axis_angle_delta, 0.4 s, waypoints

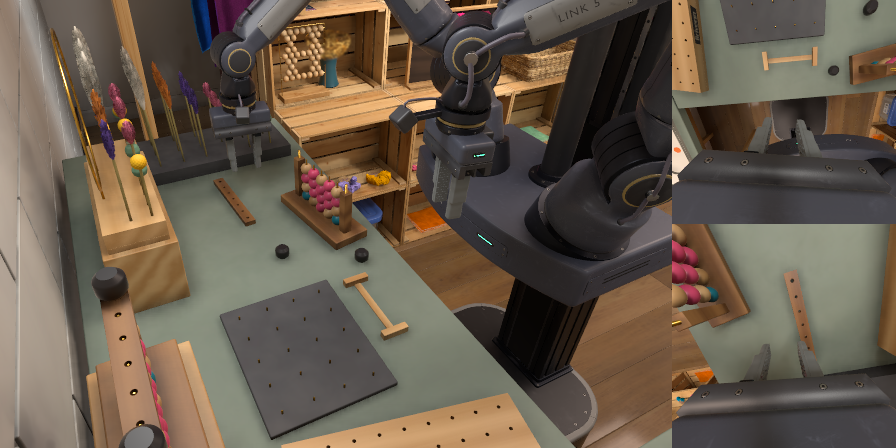R 495 -325 82, 0 0 -100, 99 -12 0, 38. L 320 104 196, 0 0 -100, -17 -98 0, 34. Base. Camera 737 580 612, -36 -72 -60, -90 44 1

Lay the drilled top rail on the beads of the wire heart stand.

right position: 3.7 1.0 -3.8; rotation: -0.02 -0.04 1.00 11.1
left position: -0.9 3.4 0.7; rotation: 0.04 0.03 1.00 9.9
base: 0.0 0.0 0.0
